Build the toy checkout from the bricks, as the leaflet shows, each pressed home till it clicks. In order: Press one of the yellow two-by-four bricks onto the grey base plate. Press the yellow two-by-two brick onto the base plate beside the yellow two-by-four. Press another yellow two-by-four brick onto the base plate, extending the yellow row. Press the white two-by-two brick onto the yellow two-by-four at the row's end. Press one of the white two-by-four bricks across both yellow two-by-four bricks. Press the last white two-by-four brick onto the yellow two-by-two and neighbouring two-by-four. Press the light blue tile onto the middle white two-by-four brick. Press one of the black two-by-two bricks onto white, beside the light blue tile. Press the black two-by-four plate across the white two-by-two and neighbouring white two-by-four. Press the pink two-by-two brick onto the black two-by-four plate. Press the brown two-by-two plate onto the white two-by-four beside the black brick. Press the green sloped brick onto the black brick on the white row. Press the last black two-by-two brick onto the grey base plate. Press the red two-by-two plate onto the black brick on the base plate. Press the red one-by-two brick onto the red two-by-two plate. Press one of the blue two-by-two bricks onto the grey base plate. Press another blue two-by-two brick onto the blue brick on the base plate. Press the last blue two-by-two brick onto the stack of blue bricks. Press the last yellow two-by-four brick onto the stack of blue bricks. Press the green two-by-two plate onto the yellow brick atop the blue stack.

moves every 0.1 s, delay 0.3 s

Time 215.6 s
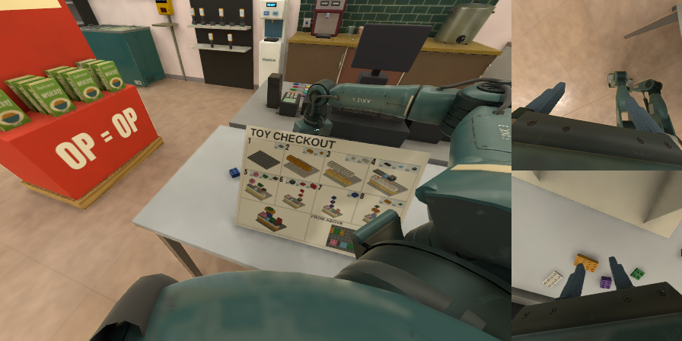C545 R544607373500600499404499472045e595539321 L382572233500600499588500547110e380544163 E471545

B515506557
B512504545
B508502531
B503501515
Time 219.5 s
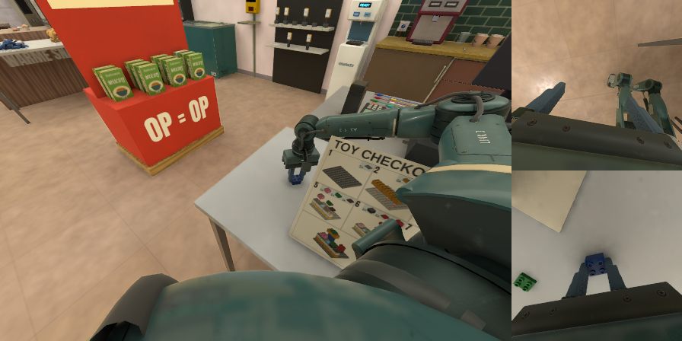C545 R536627361500600499401500483031e593545322 L382570233500600499588500547110e380544164 E471545

R500484501
R500472506
R499463511
R498457516500499500500e496486502
R498457519
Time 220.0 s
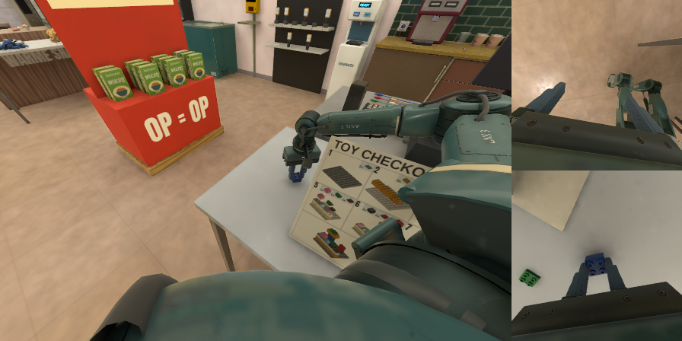C545 R536623361500600499401500483031e594544322 L382570233500600499588500547110e379544164 E471545

R498461518
R498468516499499500500
R499477512
R499485508500499500500
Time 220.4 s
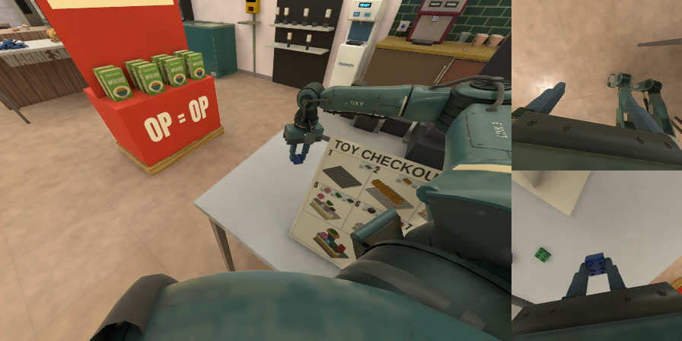C545 R535605368500600499402500483031e593539322 L382570233500600499588500547110e380544164 E471545

R500493504
R500497501
hold
hold
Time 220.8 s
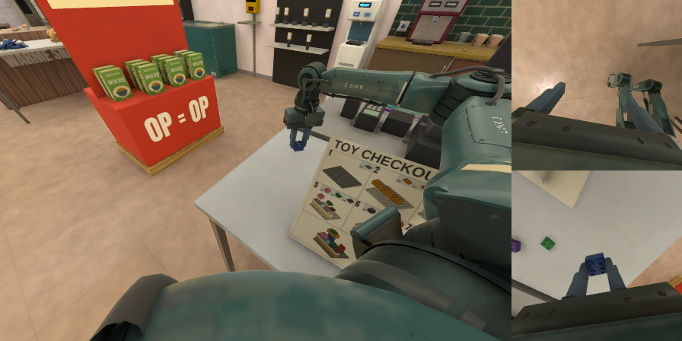C545 R535597373500600498402499481031e590536324 L382570233500600499588500547110e380544164 E471545

B500500499
B501501491
B504501477
B507502460
B510503445
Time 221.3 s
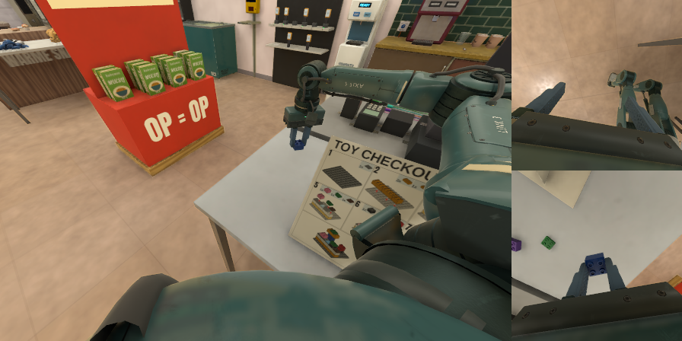C545 R535596373500600499402500481031e590536324 L382570233500600499588500547110e380544164 E471545

B512504435
B513504430
B513503430
B512503435
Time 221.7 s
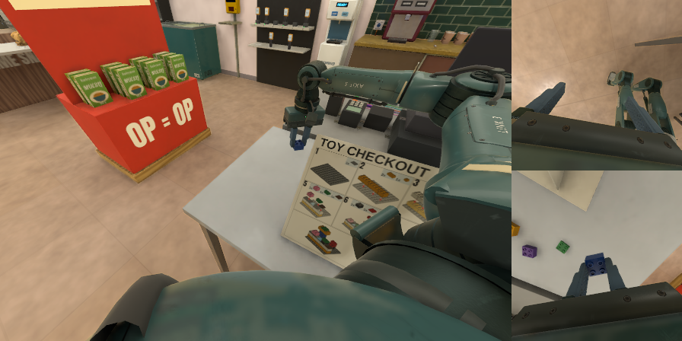C545 R535596373500600499402500481031e590536324 L382570233500600499588500547110e379544164 E471545

B510503444
B507503456
B505501472
B502500487
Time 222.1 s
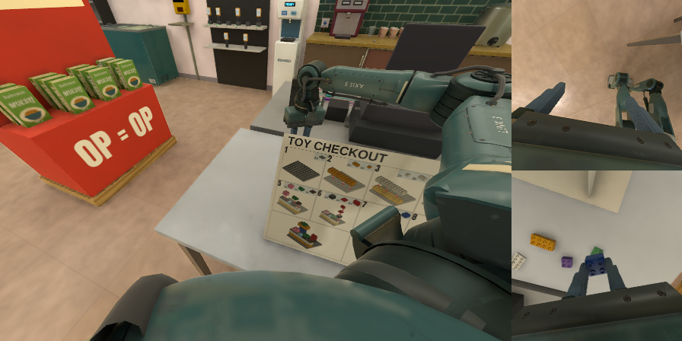C545 R535596373500600499402499481031e590536324 L382570233500600499588500547110e379544164 E471545

B502501489
B504503476
B508504458
R500501501 B511505443
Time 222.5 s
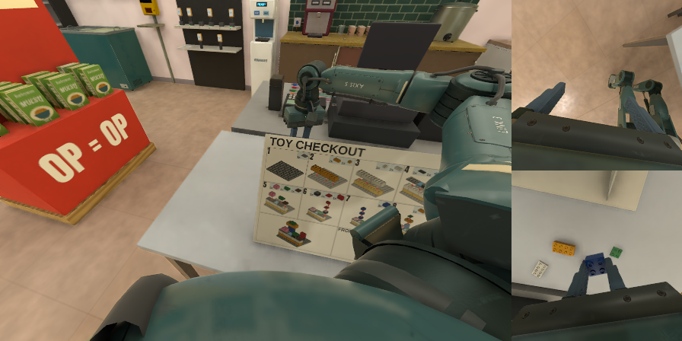C545 R535596373500600498402499481031e590536324 L382570233500600499588500547110e379544164 E471545

B513506434
B514506430
B514506430
B512505436
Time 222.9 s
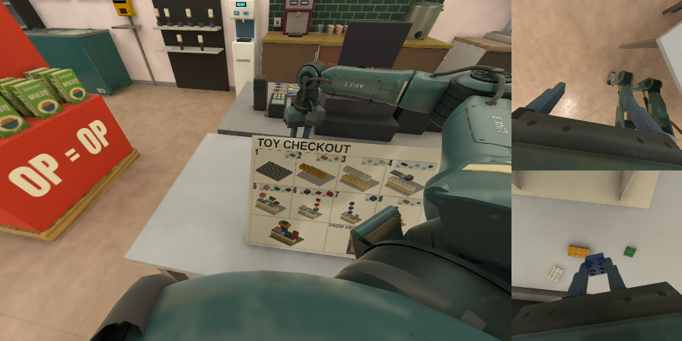C545 R535596373500600499402500481031e590536324 L382570233500600499588500547110e379544164 E471545

B510505446
B508503460
B505502477
hold
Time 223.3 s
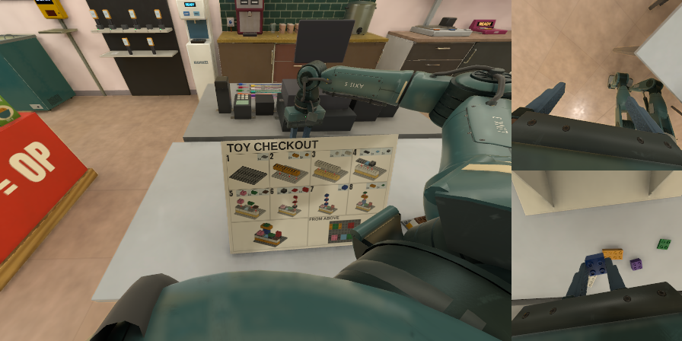C545 R535596373500600498402499481031e590536324 L382570233500600499588500547110e380544164 E471545

hold
hold
hold
hold
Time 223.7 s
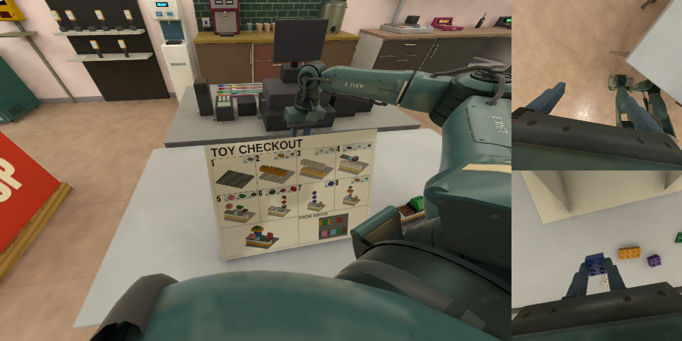C545 R535596373500600498402499481031e590536324 L382570233500600499588500547110e379544164 E471545

R510501498
R522502496500499500500
R537503493
R547504492500499500500
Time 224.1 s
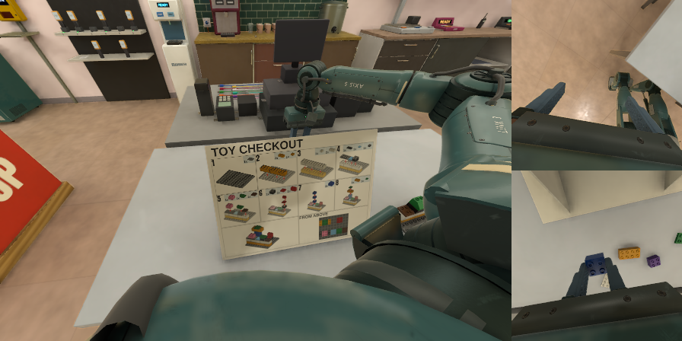C545 R535596373500600498402500481031e590536324 L382570233500600499588500547110e379544164 E471545

R552504490500499500500
R554504490
R554505490500498499500
R554505490
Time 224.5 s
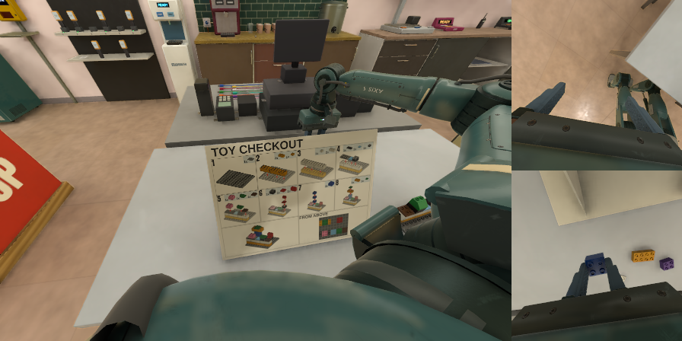C545 R548598370500600499402499480031e599538316 L382570233500600499588500547110e380544164 E471545

R554505489
R555505489500499500500
R554505490
R554505490500499500500e511508474
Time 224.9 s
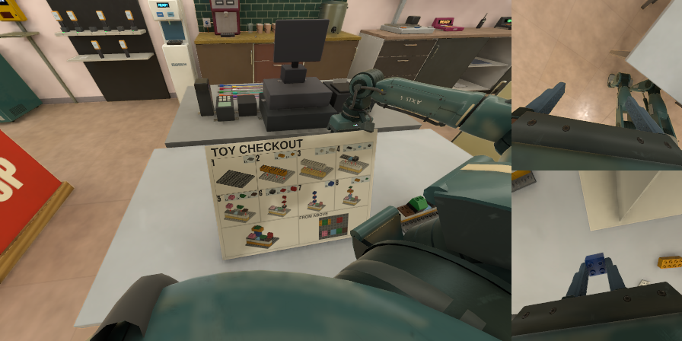C545 R571599366500600499402500478031e610542303 L382570233500600499588500547110e380544164 E471545

R554505489e510509475
R554504488500499500500
R552504484500498499500
R550503479
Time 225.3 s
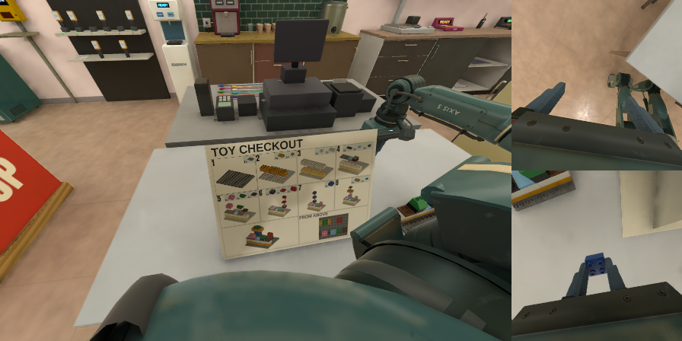C545 R594601361499600499403499477031e617545291 L382570233500600499588500547110e380544164 E471545

R547502472e507508471
R542501466500499500500
R535500459
R528498454499499500500e504504458
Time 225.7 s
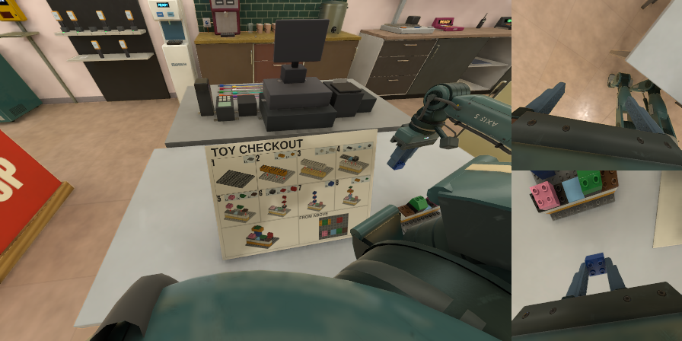C545 R615603354500600499403500475031e620547280 L382570233500600499588500547110e380544164 E471545

R522498451499499500500e501506455
R518501450e498506454
R515506454500499500500e496504458
R512512462500498500500e495504466
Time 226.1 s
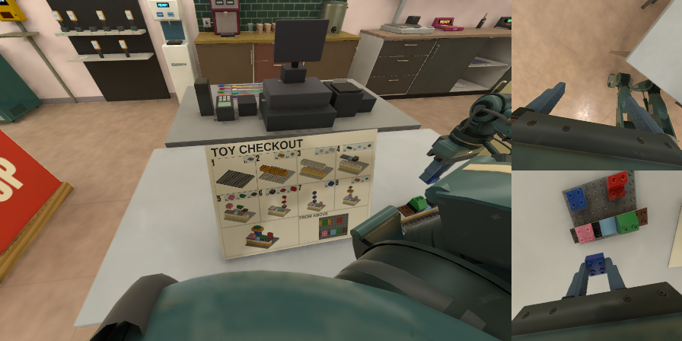C545 R630603338500600499404499474031e622550264 L382570233500600499588500547110e379544164 E471545

R508518475e495506477
R505522486e497505489
R502520495e498505495
R501515498e499505499
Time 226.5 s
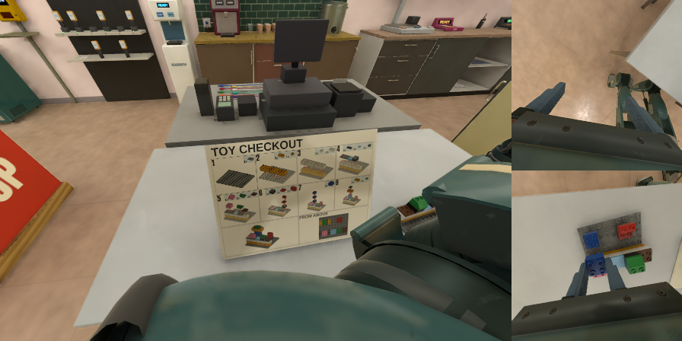C545 R637605319500600499404499472031e621552247 L382570233500600499588500547110e379544164 E471545

R500508500
hold
hold
hold
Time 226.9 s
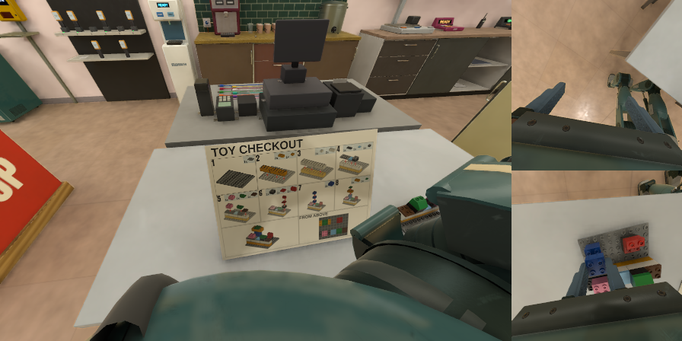C545 R638613315500600499404499471031e620555243 L382570233500600499588500547110e379544164 E471545

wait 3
R503501498500499500500
R505502496
hold
hold
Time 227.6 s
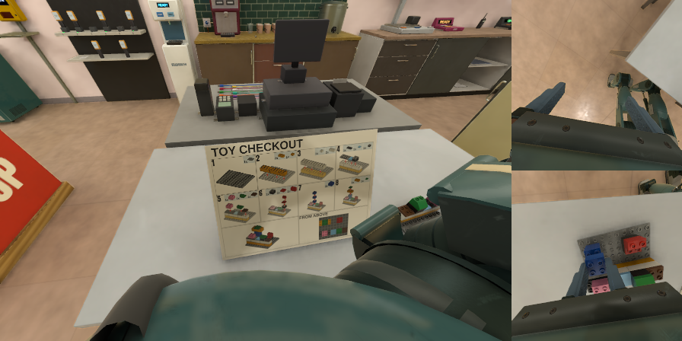C545 R638614315500600499404499471031e620555243 L382570233500600499588500547110e380544164 E471545

R501500500
hold
hold
R500504498
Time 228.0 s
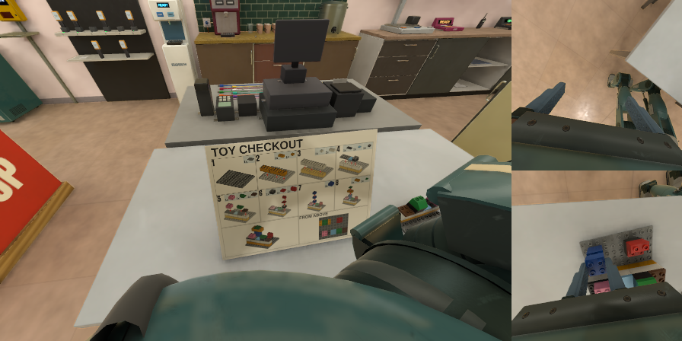C545 R639614314500600499404499470031e620555243 L382570233500600499588500547110e380544164 E471545

R501508497
R501510498
R500514500
R500514501
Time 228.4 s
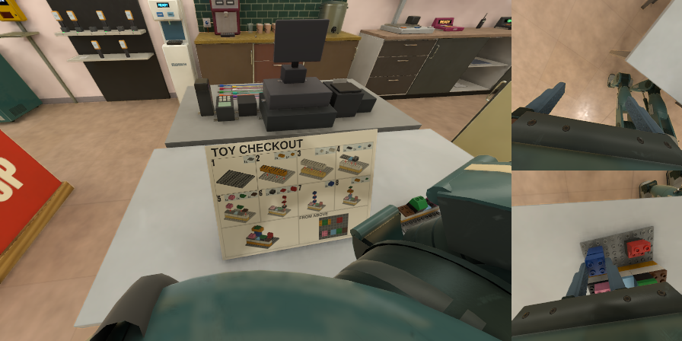C545 R640615313500600499405499470031e620555243 L382570233500600499588500547110e380544164 E471545

R500517500
R500518500
hold
hold
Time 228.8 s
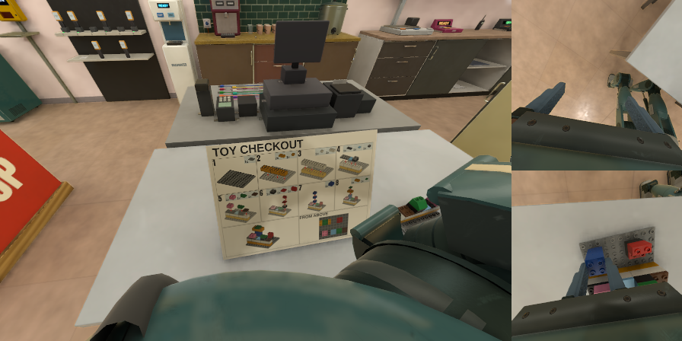C545 R640616314500600499405499470031e620555244 L382571233500600499588500547110e380544165 E471545

R500513500e499506499
R500508500e499505499
R500504500
R500502500499500500514
R500501501
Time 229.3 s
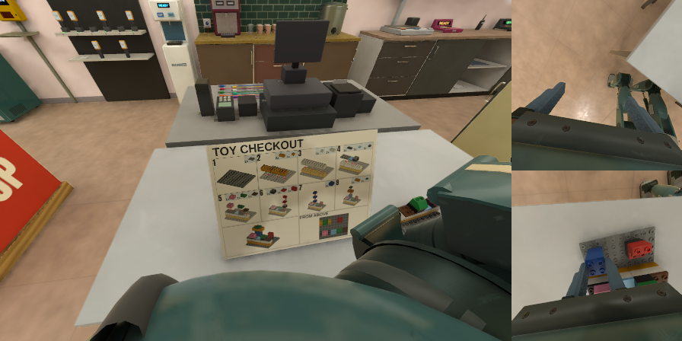C545 R640616314500600499405499470031e620555243 L382571233500600499588500547110e380544164 E471545

R500501501500500500500
hold
R500498500
R499490500500499500500
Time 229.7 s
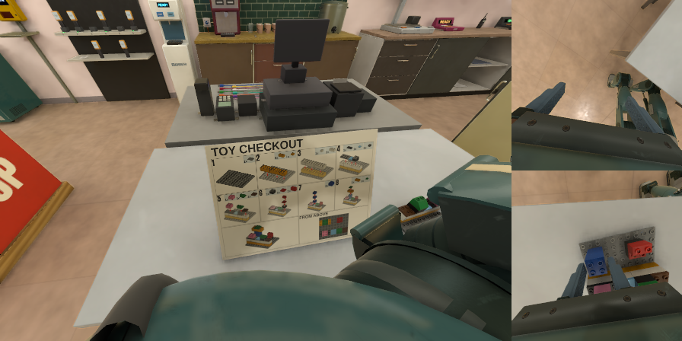C545 R639616313500600498405499470044e619555243 L382570233500600499588500547110e379544164 E471545

R497480503500498500500
R489475516500495500500e504493513
R479475530500491500500e505495523
R472479539500488500500e506495534
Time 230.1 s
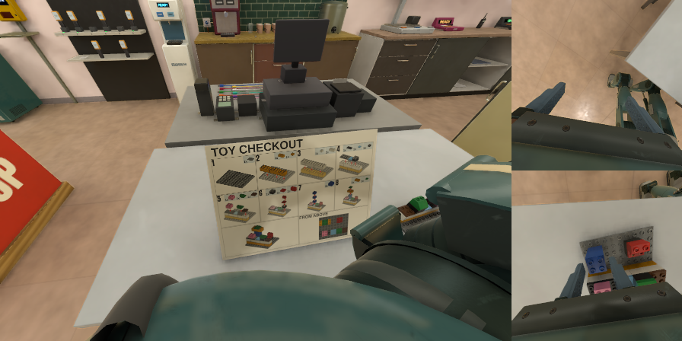C545 R639613313500600499405499470045e619555243 L382570233500600499588500547110e379544164 E471545

R469483543500488500500e505494539
R467487544500488501500e503495542
R467488545500488501500e500494545
R468489545500488500500e498492544
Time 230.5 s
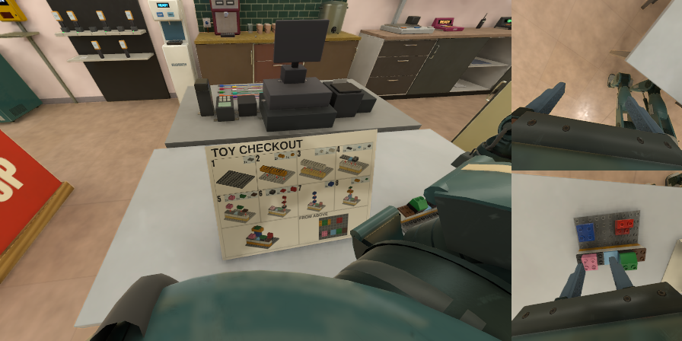C545 R631604326500600499410500457045e621552251 L382570233500600499588500547110e380543164 E471545

R467489544500488500500e495492546
R464491542500488500500
R462491540501488500500
R459494536501488500500
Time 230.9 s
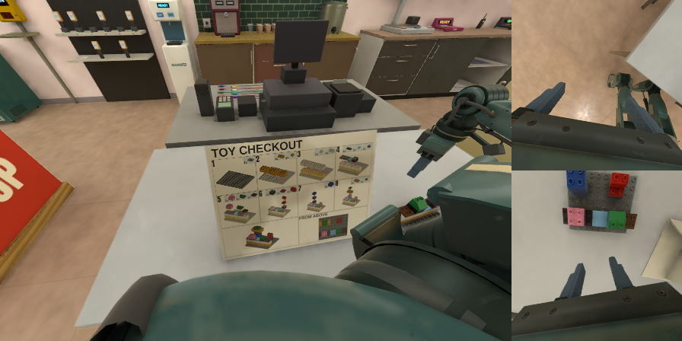C545 R617599345500600498419499442045e622549270 L382570233500600499588500547110e380543164 E471545

R456495534501488500500
R453497531500489500500
R451499528500489500500
R450500524500488500500
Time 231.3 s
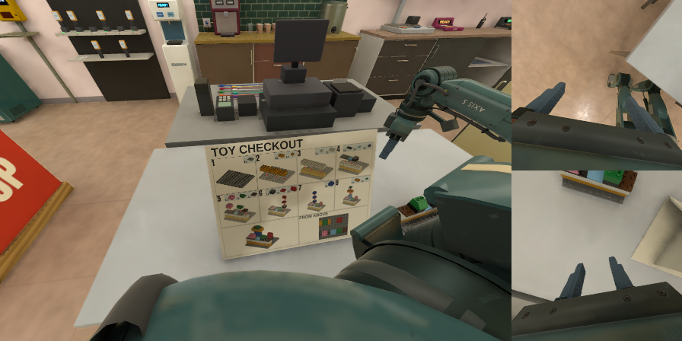C545 R601595362500600499430499429045e618545288 L382570233500600499588500547110e379544164 E471545

R448501522501488501500
R447502520501488501500
R448503519500488500500e473493531
R451503518500488500500e472492528
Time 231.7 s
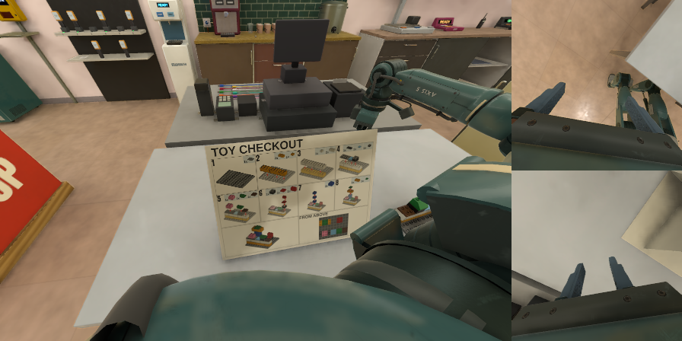C545 R580595373501600498443499418045e610542304 L382570233500600499588500547110e379544164 E471545

R457502517500488501500
R467501512500488500500
R477501508501489500500
R489501504501493500500
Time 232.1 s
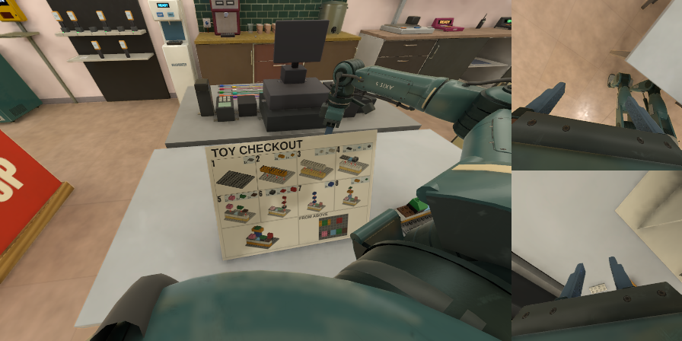C545 R559597381500600498458499409045e599539317 L382570233500600499588500547110e380543164 E471545

hold
R500500500
hold
hold
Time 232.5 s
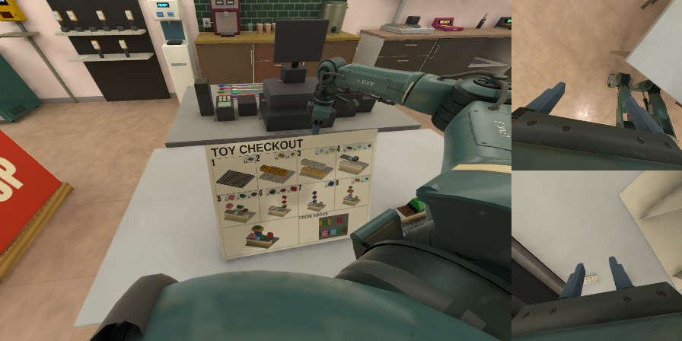C545 R551597384500600499470499404045e592538323 L382570233500600499588500547110e380544164 E471545

Re500494499
Re499490500
R500499501e499488499
Re498488500
Re498486499
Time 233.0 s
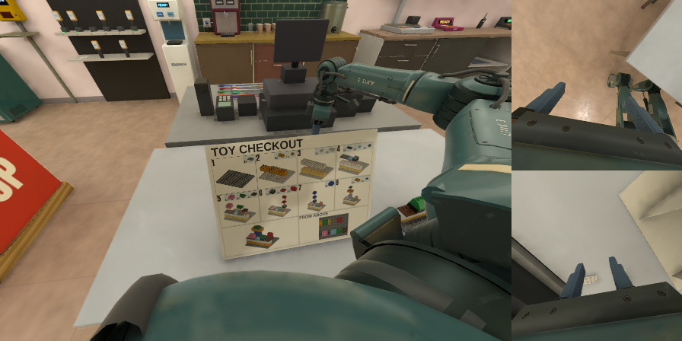C545 R551597384500600499470499405045e592537323 L382570233500600499588500547110e379543164 E471545

Re497487500
R500499500e497488500
Re497490500
hold
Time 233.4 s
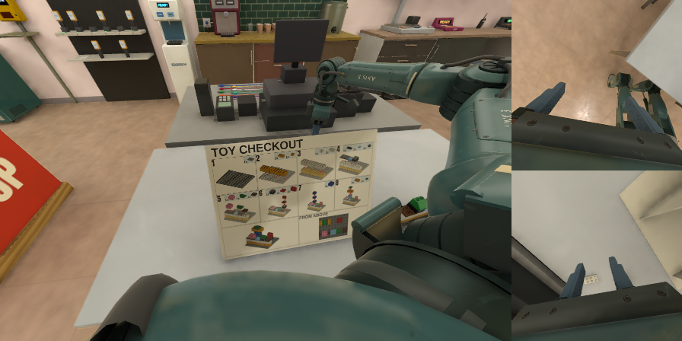C545 R551597384500600499470499405045e591532323 L382570233500600499588500547110e380544164 E471545

hold
hold
R492503499500496500500
R481507498500492500500e493505506
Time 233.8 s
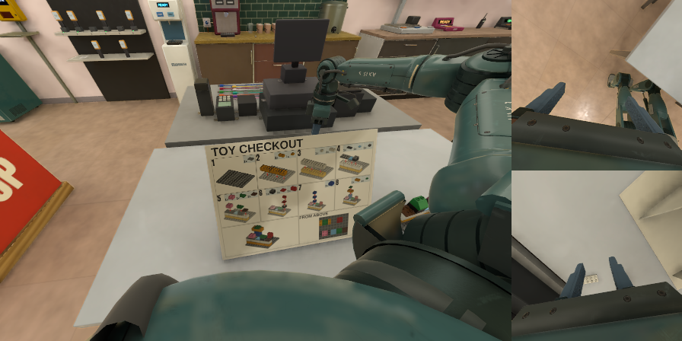C545 R551596384500600499470499405045e590528323 L382570233500600499588500547110e379544164 E471545

R466511496500490500500
R456515495500490500500
R449517494500489500500
R447519494500489501500
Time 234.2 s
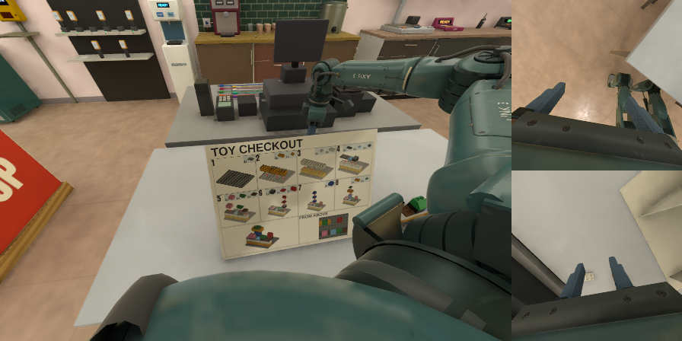C545 R546598384500600499477499403045e589529324 L382570233500600499588500547110e379544164 E471545

R449520494500490501500
R453521495500490500500
R462521496500490500500
R472521497501491501500
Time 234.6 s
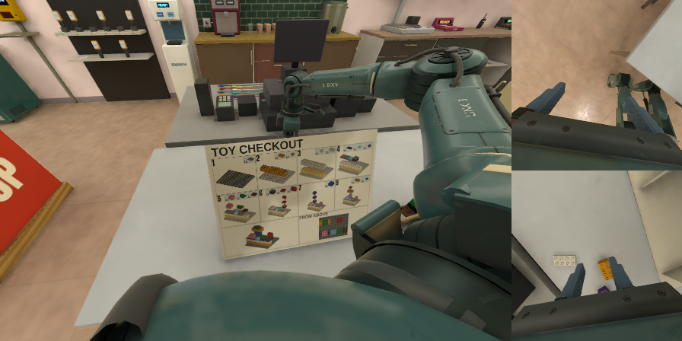C545 R525606382500600498493498400045e578530331 L382570233500600499588500547110e380544164 E471545

R485518498501494501500e487505504
R494514499500496500500
R500507500
hold
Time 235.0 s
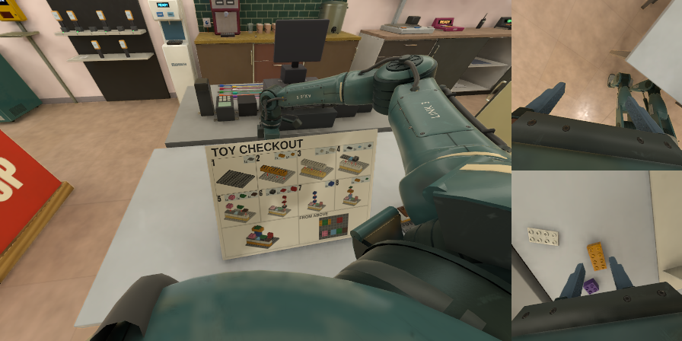C545 R511615380500600499506499400045e565534336 L382570233500600499588500547110e380544164 E471545

R501500500
R500500500
R500501500
R498506500
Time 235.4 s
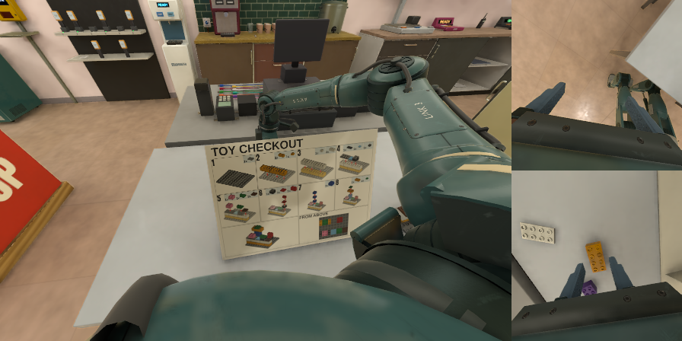C545 R510617380500600499508499400045e563534336 L382570233500600499588500547110e379544164 E471545

R497513501
R498519501
R499521500
R499517500
R500511500
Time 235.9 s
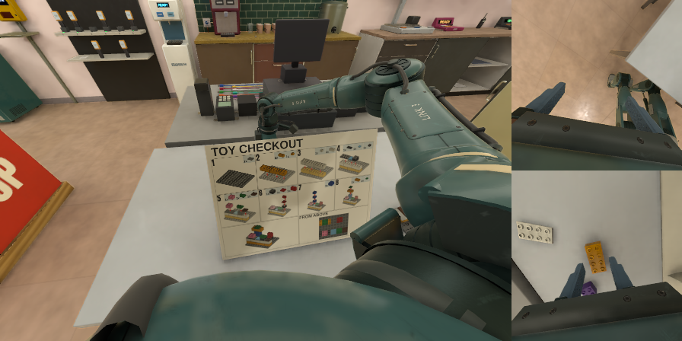C545 R509620380500600499508499400045e562536337 L382570233500600499588500547110e379544164 E471545

R500505500
hold
hold
R500500500500500501460
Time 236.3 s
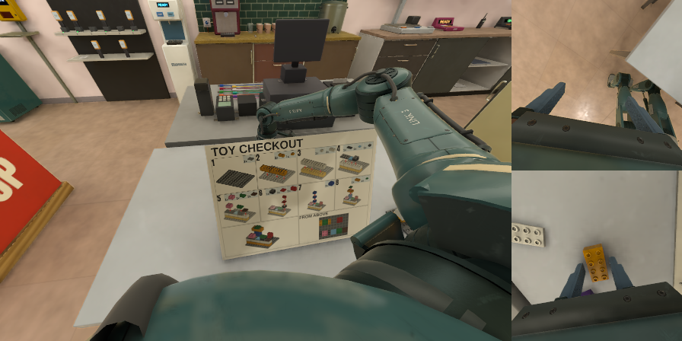C545 R509627380500600499508499400045e560539337 L382570233500600499588500547110e379544164 E471545

R500500500500500501460
R500500500500500500461
hold
R500500500
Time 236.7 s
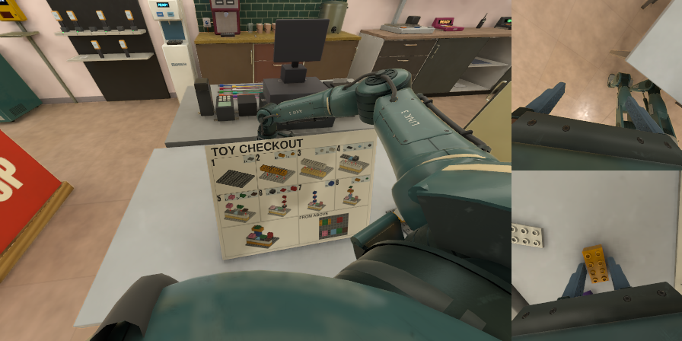C545 R509627380500600499508499400035e561539337 L382570233500600499588500547110e379544164 E471545

hold
hold
R500489500
R502477500
R512467500
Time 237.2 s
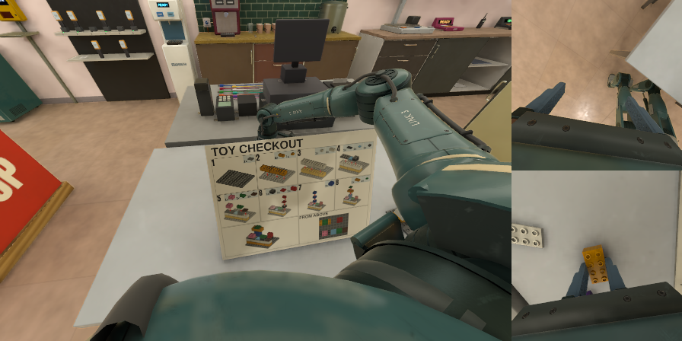C545 R509627380500600499508499400031e561540337 L382570233500600499588500547110e379544164 E471545

R525466500500499500500
R540474500500498500500
R551484500500498500500e540491484
R556492500500498500500
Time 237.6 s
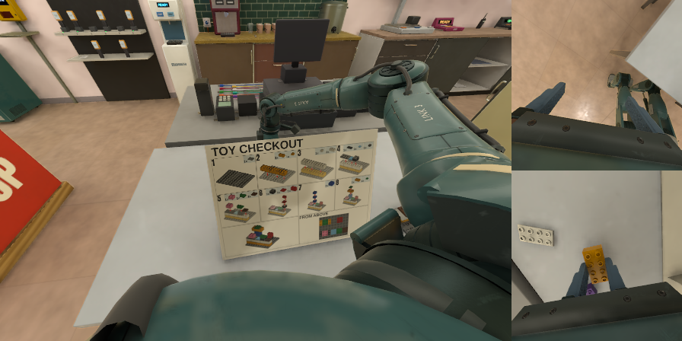C545 R513617380500600499508499400031e564536336 L382570233500600499588500547110e380544164 E471545

R556494500500498500500
R557495499
R557495499499498499500e535512478
R556495500500498499500e531512478
